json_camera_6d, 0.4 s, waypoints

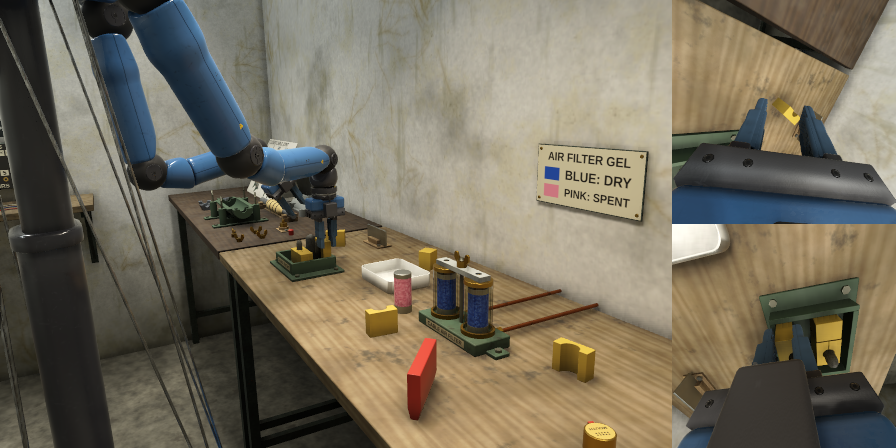R -25 49 1410, 4 97 23, -91 13 -39, 23. L -125 -55 1637, 48 70 52, 65 -69 32, 42. Base. Camera 451, -5 -97 -23
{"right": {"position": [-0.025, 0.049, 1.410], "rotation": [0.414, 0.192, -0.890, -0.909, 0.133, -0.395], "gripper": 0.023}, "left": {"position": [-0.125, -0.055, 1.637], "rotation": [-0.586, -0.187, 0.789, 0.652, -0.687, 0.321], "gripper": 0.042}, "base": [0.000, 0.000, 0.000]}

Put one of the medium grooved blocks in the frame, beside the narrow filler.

{"right": {"position": [-0.024, 0.071, 1.415], "rotation": [0.415, 0.194, -0.889, -0.909, 0.132, -0.396], "gripper": 0.000}, "left": {"position": [-0.126, -0.055, 1.637], "rotation": [-0.585, -0.188, 0.789, 0.652, -0.687, 0.321], "gripper": 0.042}, "base": [0.000, 0.000, 0.000]}
